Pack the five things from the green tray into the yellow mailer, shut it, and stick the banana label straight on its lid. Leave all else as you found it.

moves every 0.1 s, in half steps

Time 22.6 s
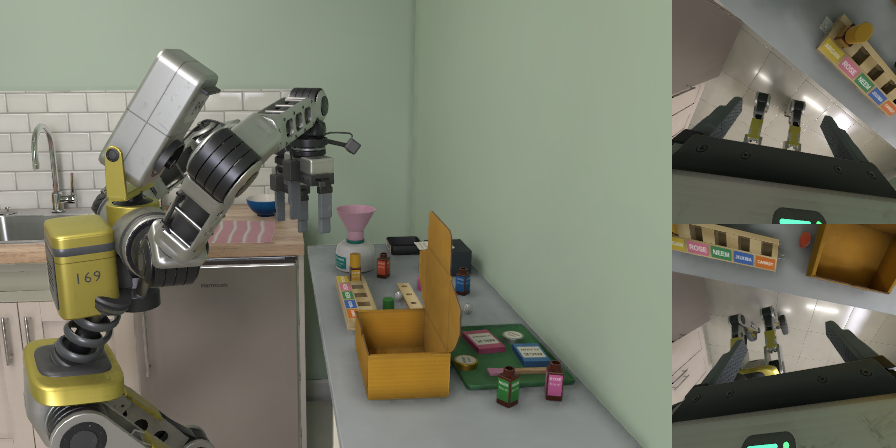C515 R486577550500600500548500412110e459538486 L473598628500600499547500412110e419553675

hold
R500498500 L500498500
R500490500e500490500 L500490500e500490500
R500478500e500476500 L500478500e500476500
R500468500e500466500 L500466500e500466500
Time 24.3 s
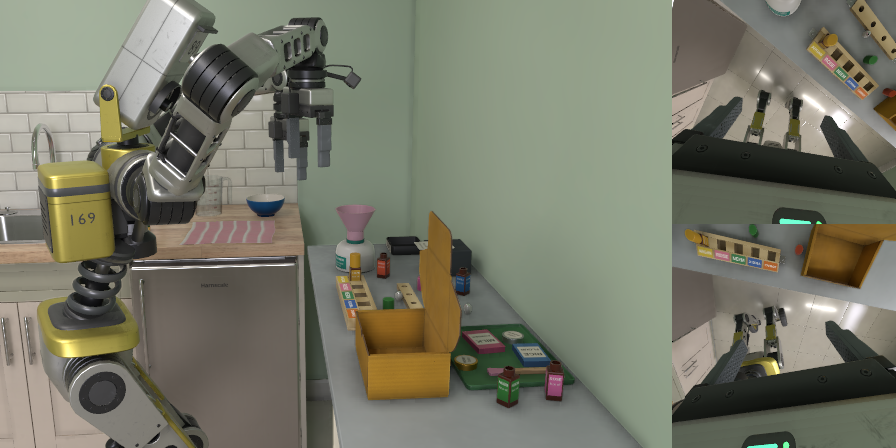C515 R486547551500600500548500412110e458509486 L473567628500600499547500412110e419523675

R500462500e500460500 L500462500e500462500
R500464500e500460500 L500462500e500462500
R500462500e500462500 L500462500e500462500
R500460500e500462500 L500460500e500462500
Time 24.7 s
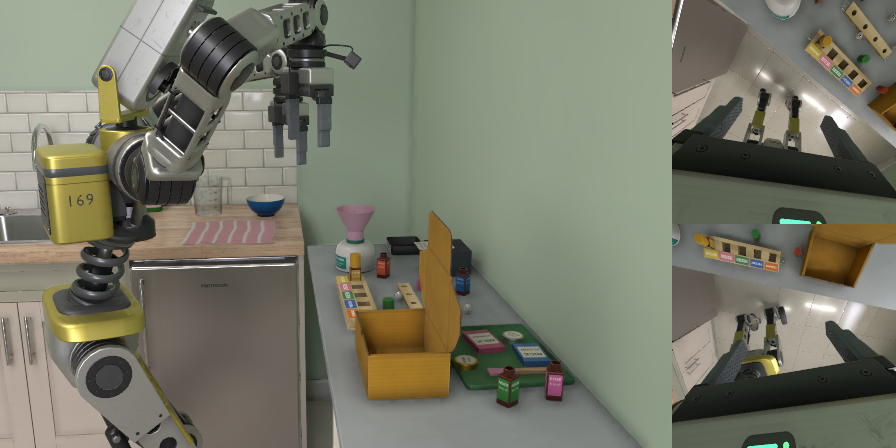C515 R486538551500600500548500412110e458500486 L473558628500600499547500412110e419515675

R500460500e500462500 L500460500e500462500
R500464500e500462500 L500464500e500462500
R500464500e502462499 L500466500e500462500
R500466500e501462497 L500466500e501462502
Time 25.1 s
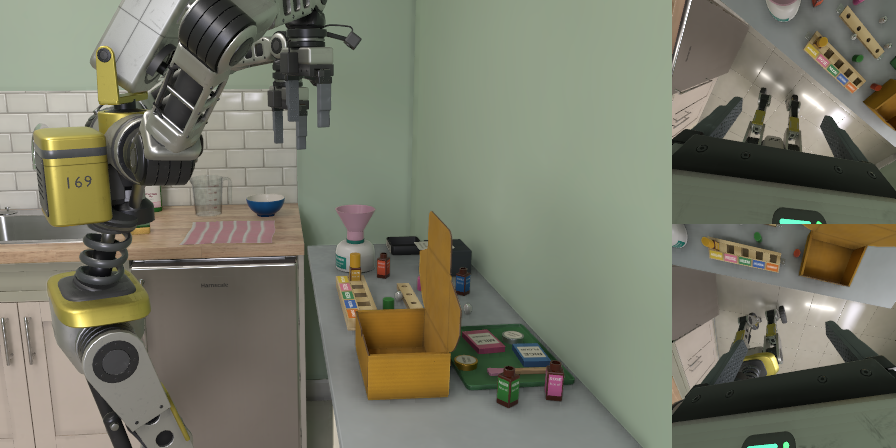C515 R486530551500600500548500412110e458492486 L473550628500600499547500412110e419506675

R500472500e503464497 L500472500e502464504
R500482500e501476497 L500482500e501476502
hold
L500498500
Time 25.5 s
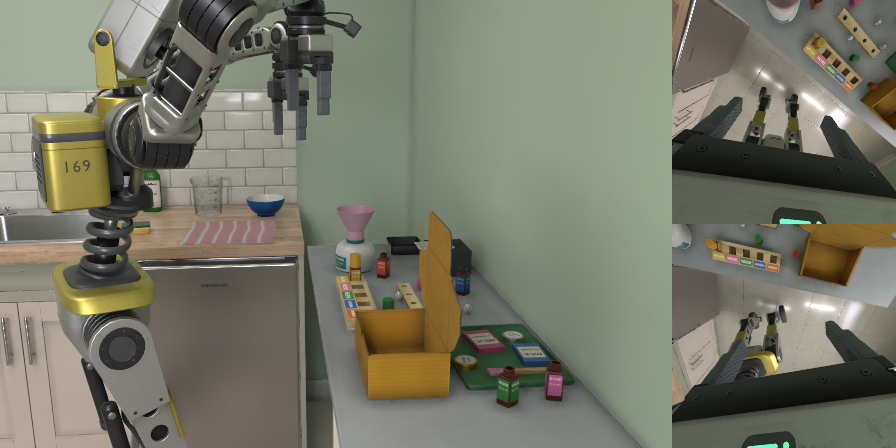C515 R486526551500600500548500412110e459486486 L473546628500600499547500412110e419501676

hold
hold
hold
hold
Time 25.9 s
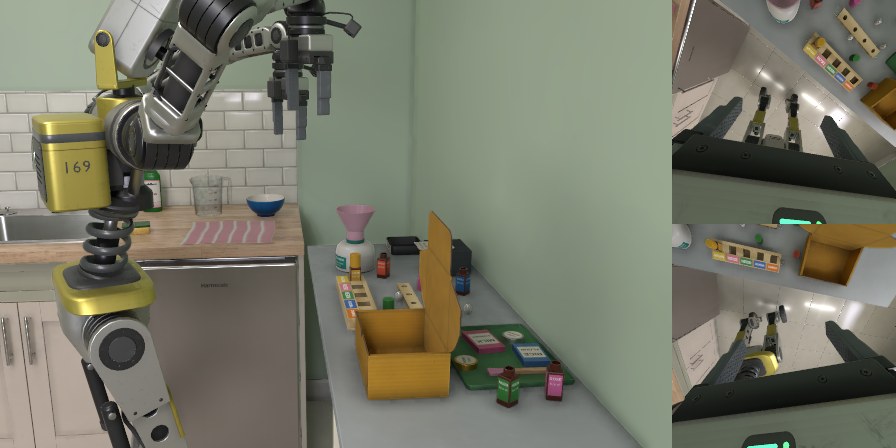C515 R486525551500600500548500412110e459486486 L473546628500600499547500412110e419501675

B499500494
B498500484
B497500473
B496500463
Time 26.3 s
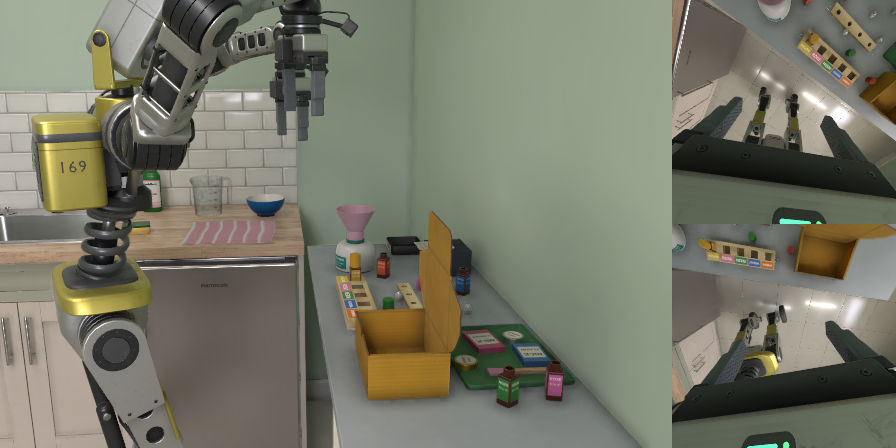C515 R483525544500600500542500409110e454486482 L475546623500600499542500409110e423501674

R499500498 B495500453
L501500497 B493500445
B492501437
R498498496 B492501431
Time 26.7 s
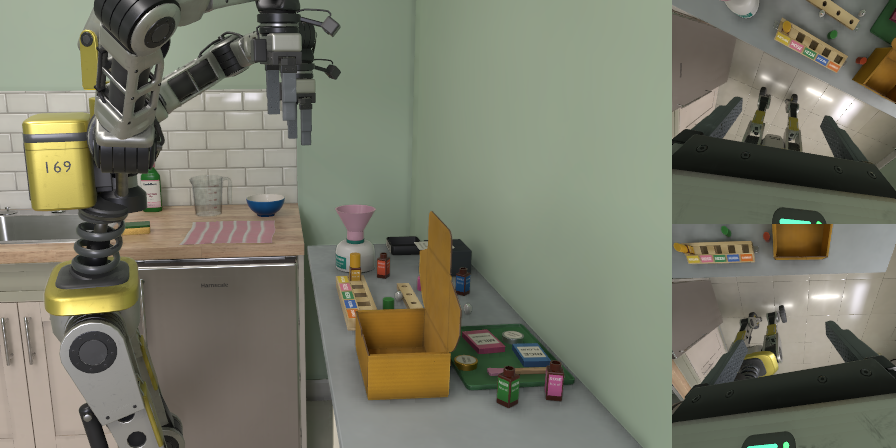C515 R476526529500600500528500404110e435487472 L479546608500600499528500404110e436501665

R499498498 B492501426
B491500424
B491500422
B491501422
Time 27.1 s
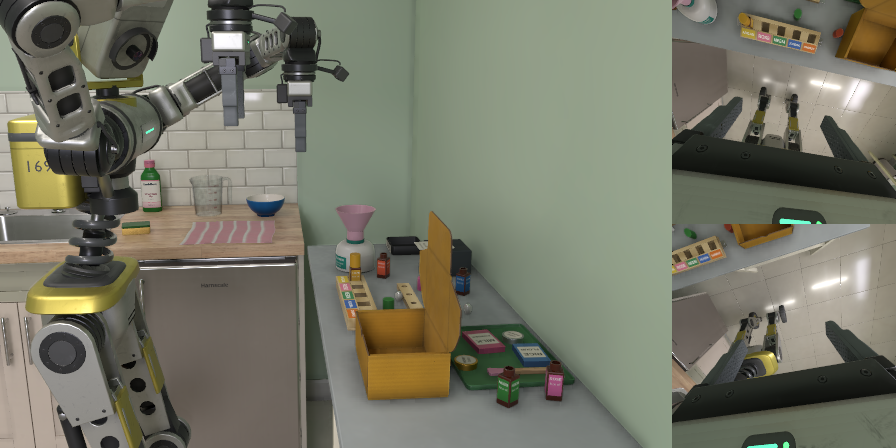C515 R457525506500600500502500400110e407487462 L481546581500600500502500400110e453501650

B491501424
B491501428
B492500432
B493500439
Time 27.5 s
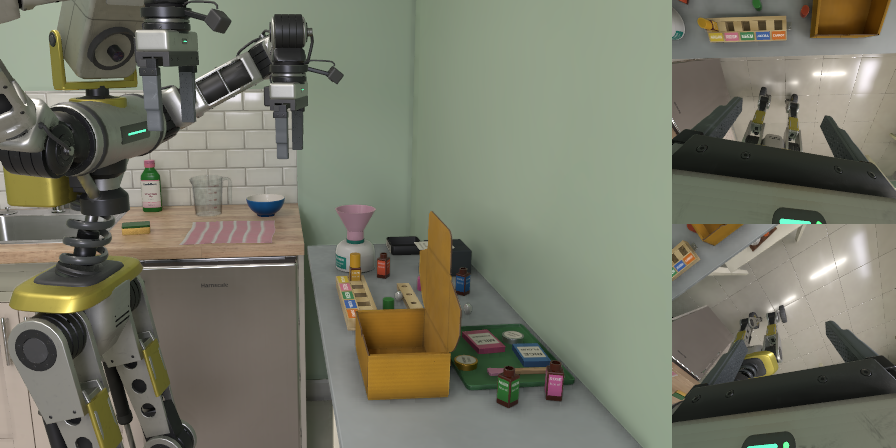C515 R437525491500600500481500402110e378487459 L477546560499600500480500402110e464501632

B494500447
B495501455
R501500502 B496501465
L501500502 B497500476
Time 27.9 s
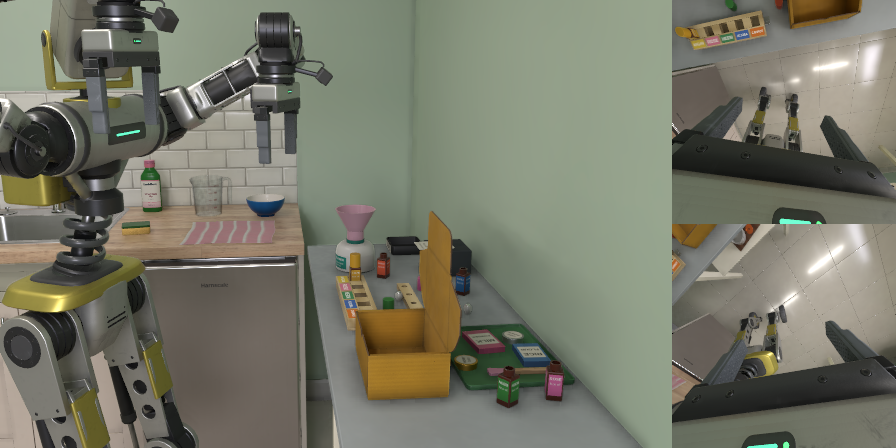C515 R424525485500600500469500405110e360487461 L472546548500600500468500405110e470501620

R503500501 B499500487
R503500501 L501500502 B502500493
B512500489
L503500501 B525499477
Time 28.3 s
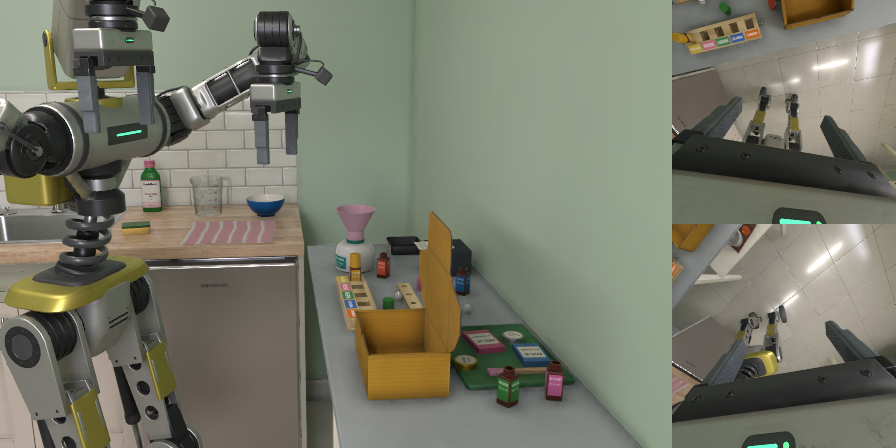C515 R423525484500600500466500406110e357486461 L473545545500600500465500406110e473501616

L505502496 B539498464
B550498454
B557498447
R499500498 B560497443
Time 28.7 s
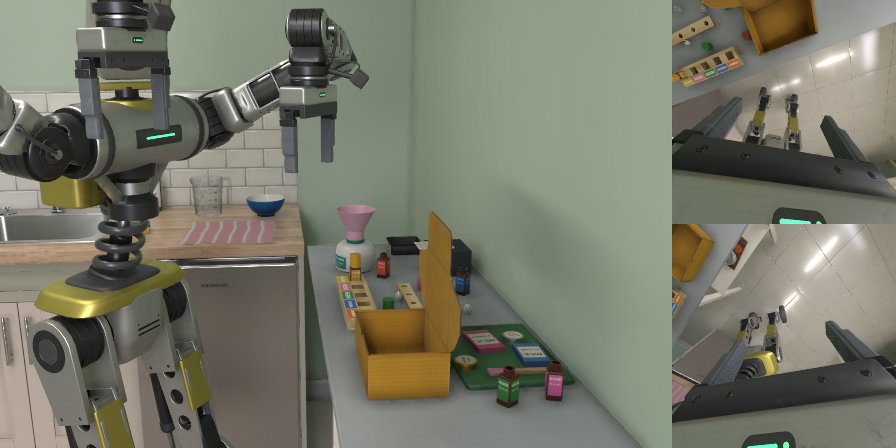C515 R431525468500600500452500412110e362486456 L490546521499600500451499413110e497501595

L499500498 B560497443
B557497447
R500500500 B549497454
B539498463
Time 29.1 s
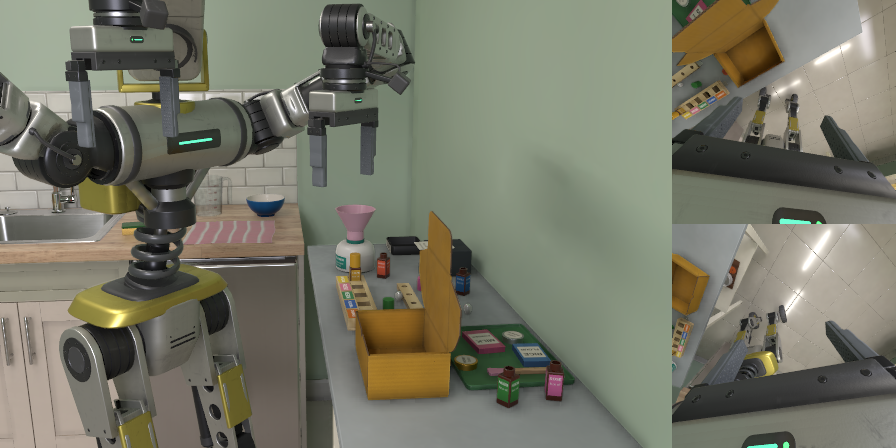C515 R436526450500600500439500421110e365487449 L502546493499600500439500421110e521501565

B526499474
L497498503 B512500488
R500498504 L498498505
hold
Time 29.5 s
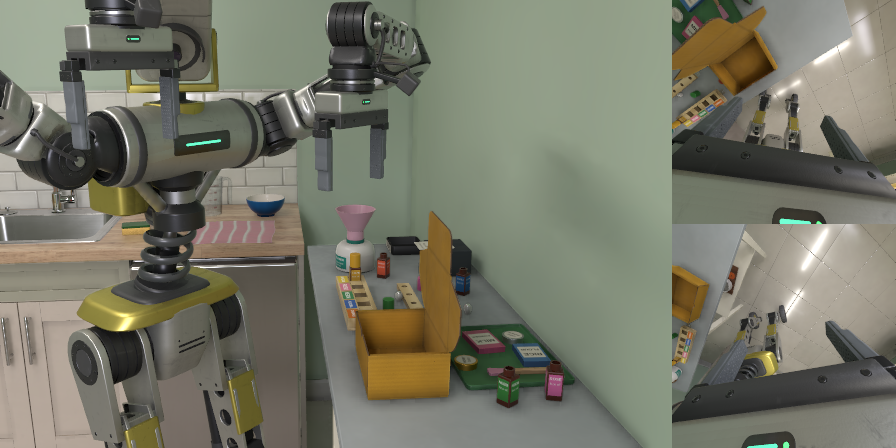C515 R437525447500600500436500423110e367486447 L504546488499600500436500423110e527501555

hold
hold
hold
hold
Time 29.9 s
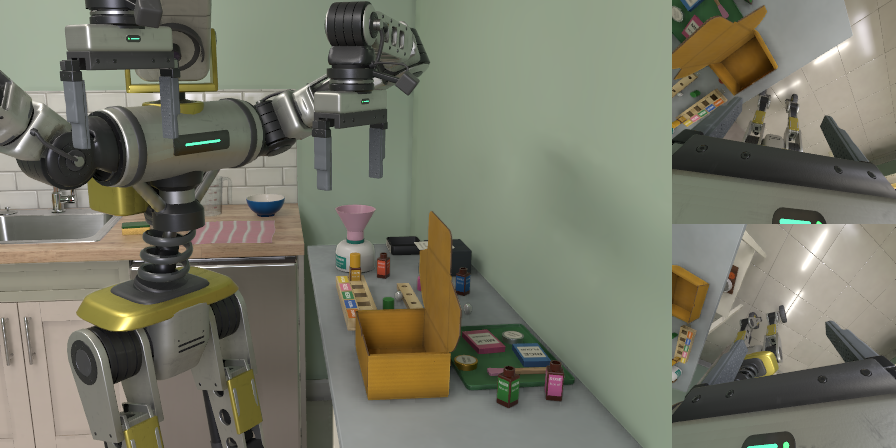C515 R437525447500600500436500423110e367486448 L504546488499600500436500423110e527501556

hold
hold
hold
L520504510503504501460
L541510523503508503460
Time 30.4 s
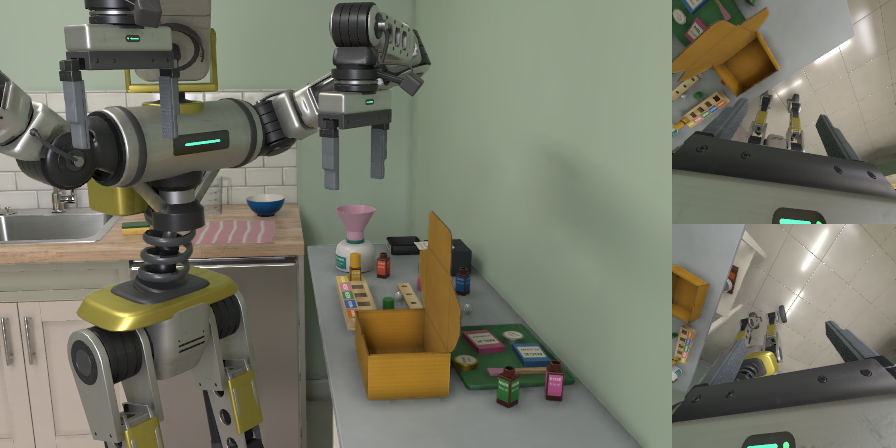C515 R437525447500600500436500423110e367486448 L506546490499600501434500424081e528502556

L566516533504512505463
L583520541506516504500
L592522546508516503500
L595522549511518504500e518522540
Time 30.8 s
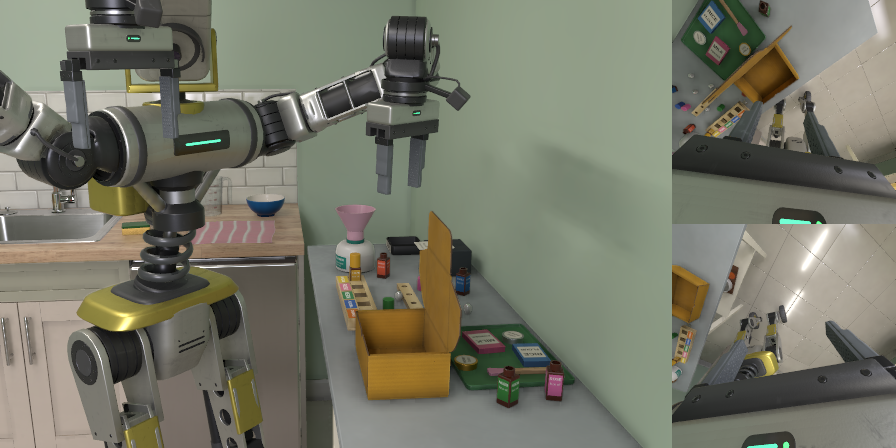C515 R437525447500600500436500423110e367486448 L522550497496600505427501431059e534508565

L595524549509518505500e516522535
L592526548509518505500e513522529
L591530548509520505500e511520524
L590536547511522504500
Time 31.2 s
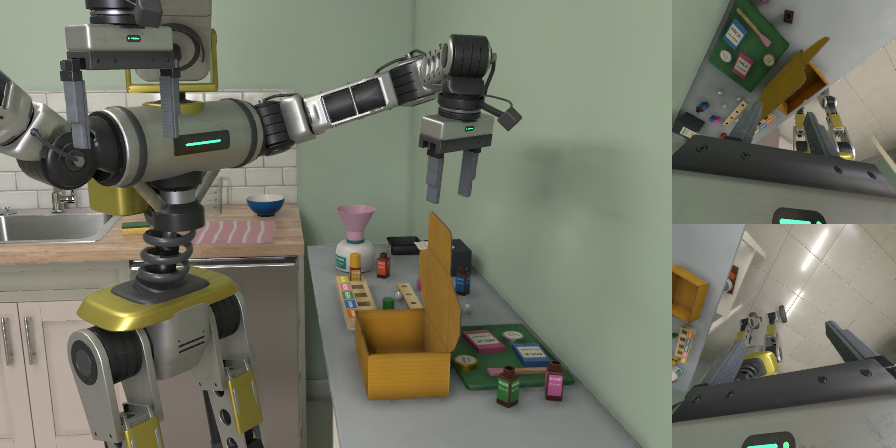C515 R437525447500600500436500423110e367486448 L545557509493599514417502444059e537513572

L582550548511522504500
L570562547509522505500
L554576546509520505500
L540588543509518505500
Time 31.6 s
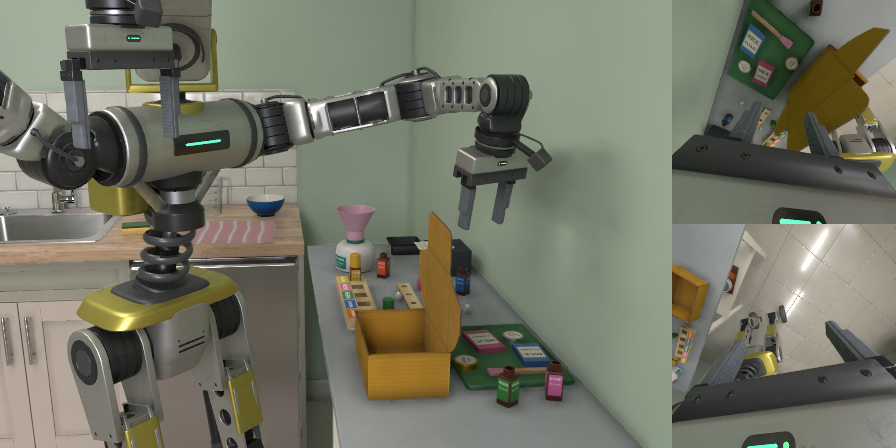C515 R437525447500600500436500423110e367486448 L559572520492597522409502458059e539520575

L527596540508516503500e508538518
L519598537505516502500e507536519
L515600537505516502500e505536515
L513600538506514504500
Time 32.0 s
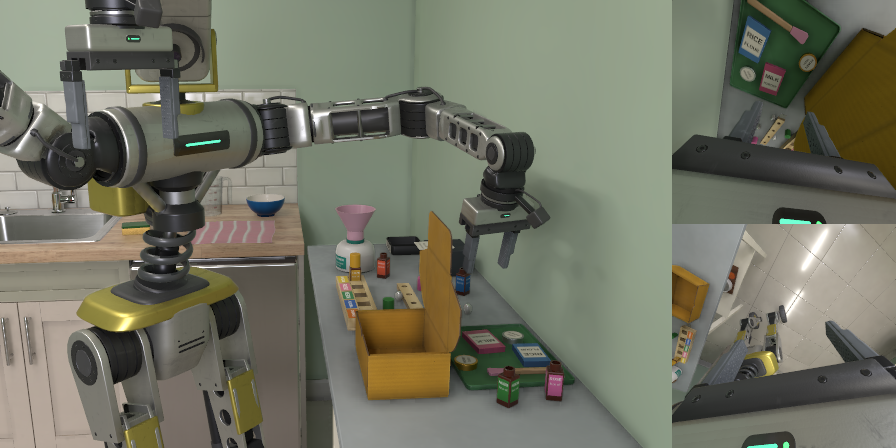C515 R437525447500600500436500423110e367487448 L563594528493596528405502469059e541529579

L515598537506512504500
L516598539505512502500
L516596539505512502500
L514590535505510502500
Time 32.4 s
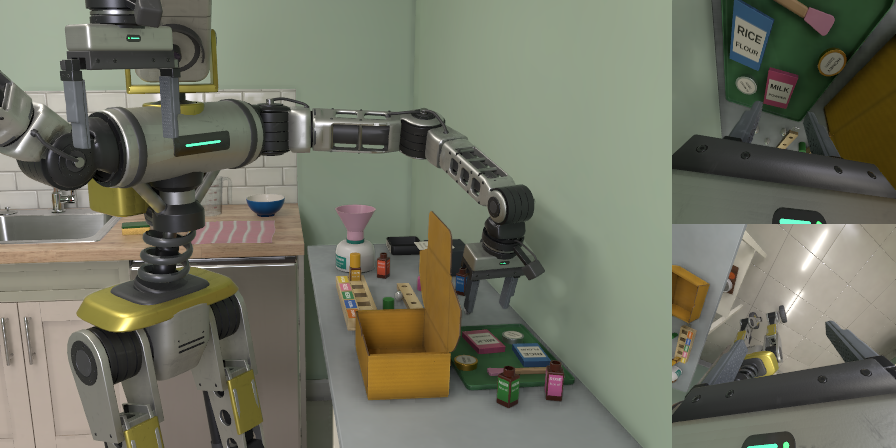C515 R437525447500600500436500423110e367487448 L567615537493594533402500478059e541539580

L510570526503506501500
L505546515500504500500e499516498
L503522505500502500500e499502494
Le500502496
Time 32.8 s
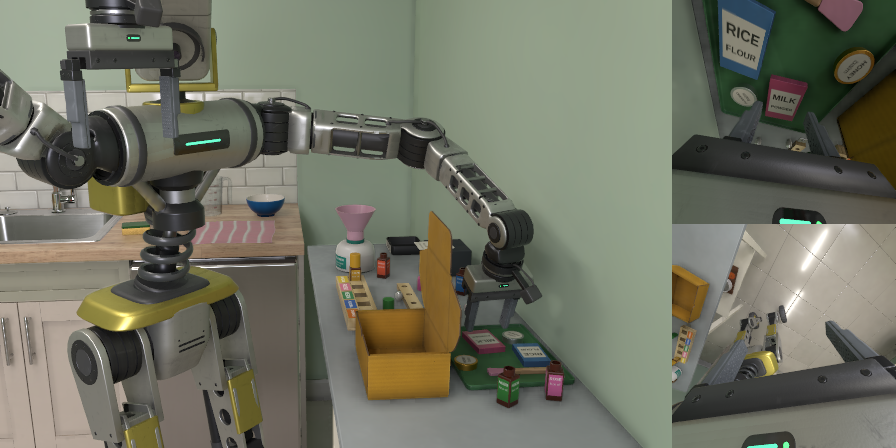C515 R437525447500600500436500423110e367486448 L568624540493594534402500481059e541543580

L500500500
hold
hold
hold
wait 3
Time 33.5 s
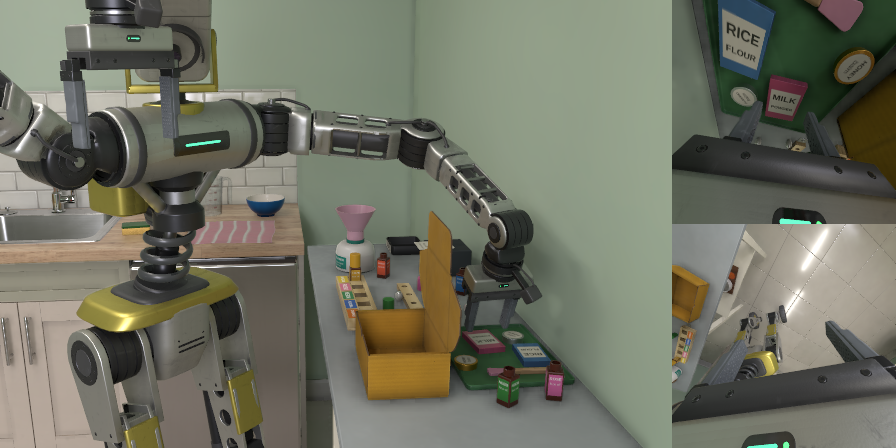C515 R437525447500600500436500423110e367486448 L568624540493594534402500481059e541543580

L502512495
L502522490
L502528490
L501528497
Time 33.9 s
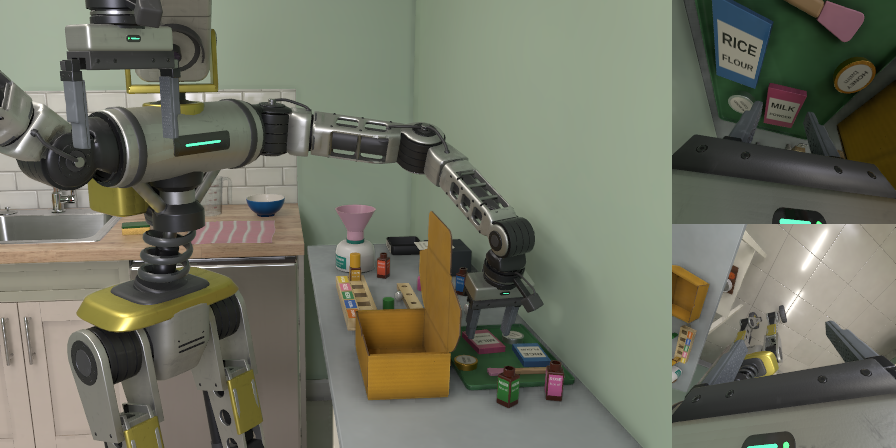C515 R437525447500600500436500423110e367486448 L568628538493594534402500480059e540546577

L501526502
L499522503
L499512503
hold
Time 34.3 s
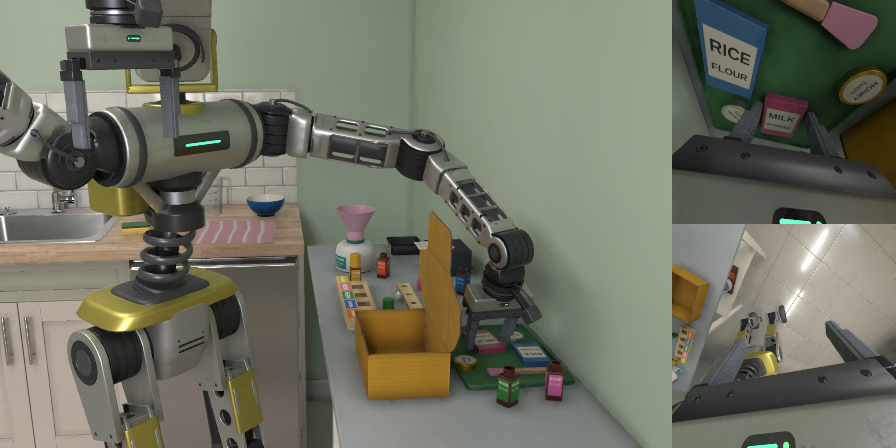C515 R437525447500600500436500423110e367486448 L568632539493594534402500481059e540548576

hold
hold
L502500499500500500489
hold
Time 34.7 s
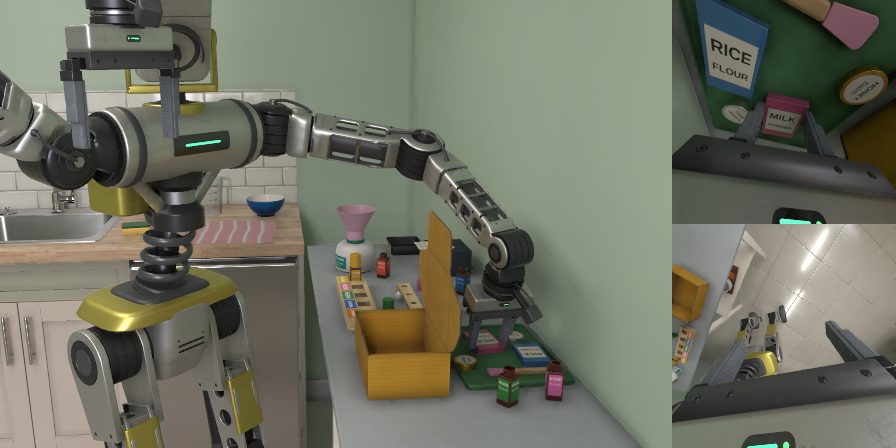C515 R437525447500600500436500423110e367487448 L568632539493594534402500481052e540548576

hold
hold
L498500501500500500496
hold
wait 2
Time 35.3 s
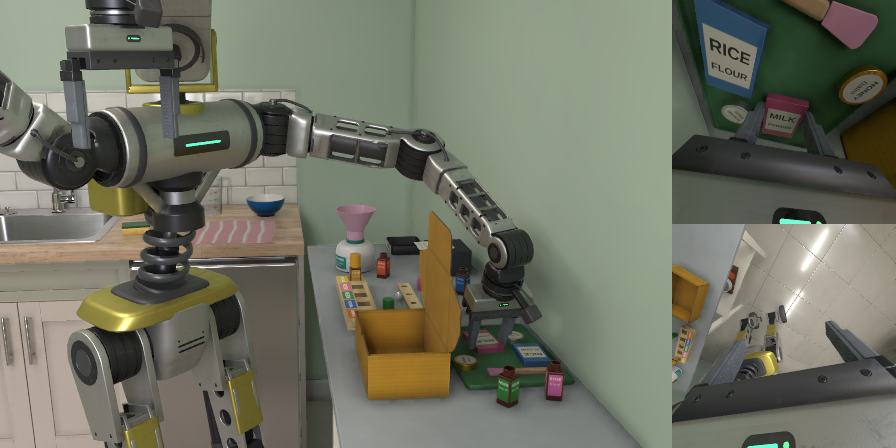C515 R437525447500600500436500423110e367487448 L568632539493594534402500481051e540548576

L502480495
L504458494
L503438505500506500500e506462522
L498424525500514500500e506450541
